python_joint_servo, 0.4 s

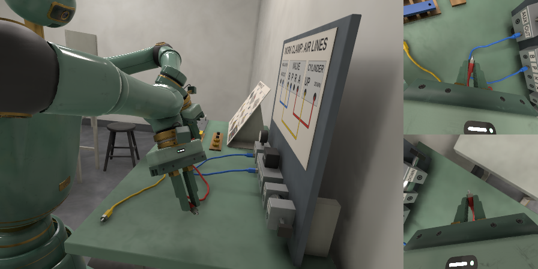R joints 123 37 -113 114 -140 106 -84, 545 -218 84, 35 -32 -88, -78 -62 -8, 14. L joints 125 24 -108 110 -133 106 -77, 539 125 112, 38 26 -89, 76 -64 14, 14. Torso joints 210. Base. Camera 557 -655 368, 0 95 -30, 100 2 7
right.servo_j([2.148, 0.647, -1.966, 1.996, -2.436, 1.850, -1.462])
right.gripper.move(0.014)
left.servo_j([2.188, 0.418, -1.894, 1.924, -2.321, 1.854, -1.347])
left.gripper.move(0.014)
torso.move(0.210)
base.move(0.000, 0.000, 0.000)

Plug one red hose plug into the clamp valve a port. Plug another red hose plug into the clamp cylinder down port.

right.servo_j([2.094, 0.682, -1.912, 1.887, -2.427, 1.644, -1.721])
right.gripper.move(0.000)
left.servo_j([2.109, 0.289, -1.831, 1.690, -2.307, 1.612, -1.592])
left.gripper.move(0.000)
torso.move(0.211)
